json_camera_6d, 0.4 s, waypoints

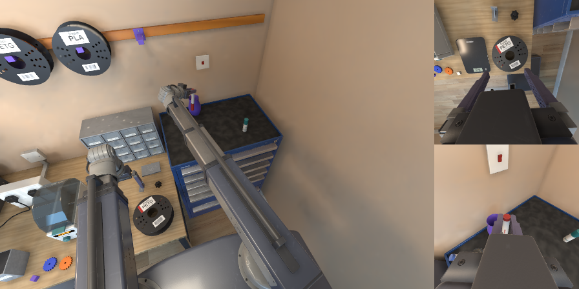R -136 -297 976, 35 -35 87, 91 36 -22, 16. L -363 186 747, 0 64 77, 94 -26 21, 80. Camera 1761, 0 -64 -77
{"right": {"position": [-0.136, -0.297, 0.976], "rotation": [0.235, -0.867, -0.440, 0.907, 0.358, -0.220], "gripper": 0.016}, "left": {"position": [-0.363, 0.186, 0.747], "rotation": [-0.331, -0.727, 0.602, 0.944, -0.255, 0.211], "gripper": 0.080}}

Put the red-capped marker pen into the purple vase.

{"right": {"position": [-0.150, -0.376, 1.001], "rotation": [0.114, -0.832, -0.544, 0.935, 0.275, -0.225], "gripper": 0.000}, "left": {"position": [-0.363, 0.186, 0.747], "rotation": [-0.331, -0.727, 0.601, 0.944, -0.255, 0.211], "gripper": 0.080}}
